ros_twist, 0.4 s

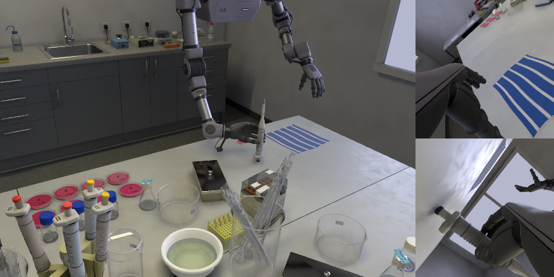R 463 -61 104, 94 34 0, -34 94 0, 19, tips 15 29 124, 22 63 125, 5 63 125, -12 63 122, -31 60 110. L 250 374 203, 0 0 -100, -100 0 0, 96, tips 15 12 123, 26 -105 124, 5 -106 125, -16 -106 122, -40 -102 103. Base. Camera 1594 -936 802, -79 43 -44, 46 89 4

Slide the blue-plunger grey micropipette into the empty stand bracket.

right_twist: {linear: {x: 0.010, y: -0.100, z: 0.071}, angular: {x: 0.63, y: 0.19, z: -0.23}}
right_gripper: {position: 0.004}
right_thumb: {thumb_x: 0.000, thumb_y: 0.000, thumb_z: 0.000}
right_index: {index_x: 0.000, index_y: -0.002, index_z: 0.000}
right_middle: {middle_x: 0.000, middle_y: -0.002, middle_z: 0.000}
right_ring: {ring_x: 0.000, ring_y: 0.000, ring_z: 0.000}
right_little: {little_x: 0.000, little_y: 0.000, little_z: 0.000}
left_twist: {linear: {x: 0.000, y: 0.000, z: 0.000}, angular: {x: 0.00, y: 0.00, z: 0.00}}
left_gripper: {position: 0.096}
left_thumb: {thumb_x: 0.000, thumb_y: 0.000, thumb_z: 0.000}
left_index: {index_x: 0.000, index_y: 0.000, index_z: 0.000}
left_middle: {middle_x: 0.000, middle_y: 0.000, middle_z: 0.000}
left_ring: {ring_x: 0.000, ring_y: 0.000, ring_z: 0.000}
left_little: {little_x: 0.000, little_y: 0.000, little_z: 0.000}
cmd_vel: {linear: {x: 0.000, y: 0.000}, angular: {z: 0.000}}
